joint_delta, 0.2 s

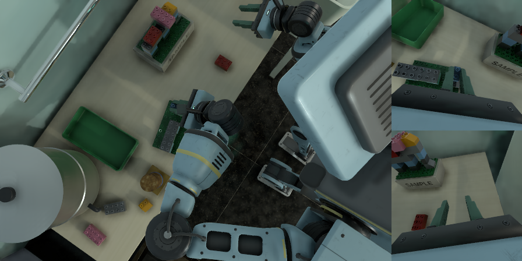R joints 40 -10 -2 130 0 -83 167, 549 -187 81, 80 15 -58, 18 -98 0, 41. L joints 123 35 -107 122 -142 87 108, 552 157 87, 68 15 -72, 23 -97 1, 14. Torso joints 310. Base. Camera 409 249 1014, 6 -7 -100, -83 -56 -1

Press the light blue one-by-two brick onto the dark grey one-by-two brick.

R500500500500500499500500 L495491493509496515520486 B500500500
